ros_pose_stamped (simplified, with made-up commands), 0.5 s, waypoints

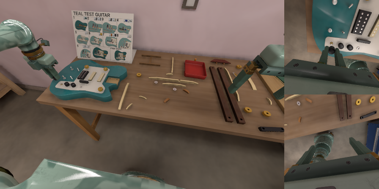R 393 -265 1120, 0 0 -100, 0 -100 0, 110. L 482 527 969, 0 0 -100, -4 -100 0, 21. Base. Head 10 52. Camera 143 13 1359, 61 11 -79, 17 -98 0
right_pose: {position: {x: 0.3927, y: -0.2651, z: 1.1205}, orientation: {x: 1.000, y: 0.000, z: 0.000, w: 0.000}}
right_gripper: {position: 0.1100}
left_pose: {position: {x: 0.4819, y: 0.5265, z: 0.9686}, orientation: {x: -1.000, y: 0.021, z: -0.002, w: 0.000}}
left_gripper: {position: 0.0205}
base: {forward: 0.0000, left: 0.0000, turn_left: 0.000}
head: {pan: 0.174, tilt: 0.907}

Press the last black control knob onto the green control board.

right_pose: {position: {x: 0.3930, y: -0.2649, z: 1.1204}, orientation: {x: 1.000, y: 0.000, z: 0.000, w: 0.000}}
left_pose: {position: {x: 0.4821, y: 0.5266, z: 0.9685}, orientation: {x: -1.000, y: 0.021, z: -0.002, w: 0.000}}
left_gripper: {position: 0.0002}
base: {forward: -0.0018, left: 0.0034, turn_left: 0.000}
head: {pan: 0.173, tilt: 0.908}
